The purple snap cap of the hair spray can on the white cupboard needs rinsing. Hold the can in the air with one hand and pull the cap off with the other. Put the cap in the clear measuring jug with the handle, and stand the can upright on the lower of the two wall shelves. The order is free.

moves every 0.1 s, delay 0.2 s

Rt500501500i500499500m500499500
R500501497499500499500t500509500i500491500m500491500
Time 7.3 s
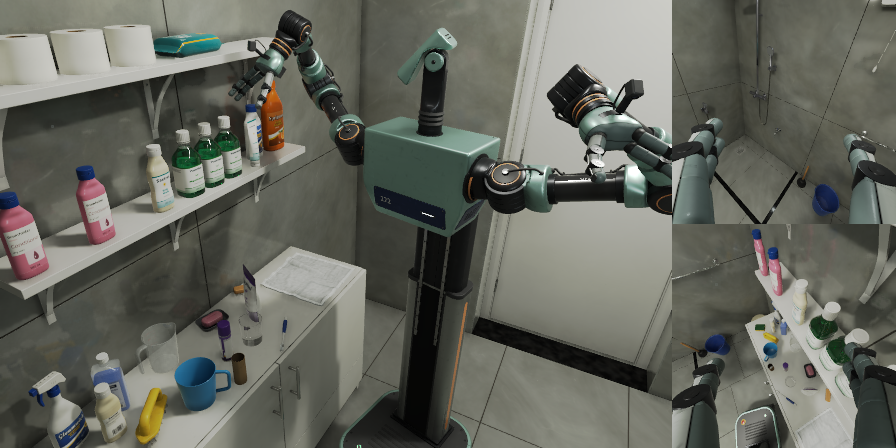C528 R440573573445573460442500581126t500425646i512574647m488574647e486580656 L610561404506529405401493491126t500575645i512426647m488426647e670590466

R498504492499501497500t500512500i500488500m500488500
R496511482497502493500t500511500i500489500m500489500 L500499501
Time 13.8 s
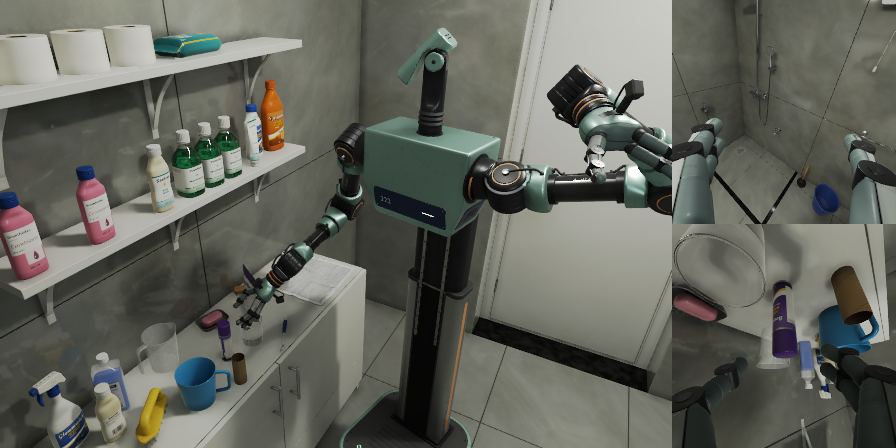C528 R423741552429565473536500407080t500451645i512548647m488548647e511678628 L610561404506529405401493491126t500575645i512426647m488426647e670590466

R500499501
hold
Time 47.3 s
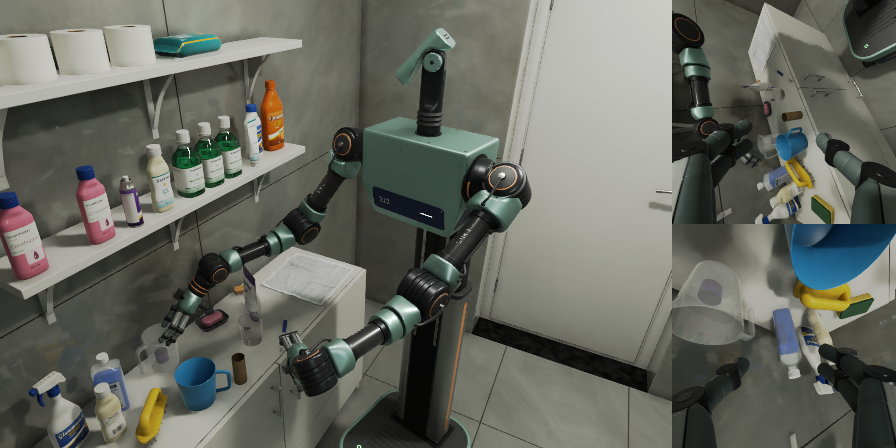C528 R376729517439572466536486408075t500453645i512545646m488545647e474679588 L475702462471559576524581446069t500544645i512458647m488458647e552660469

done
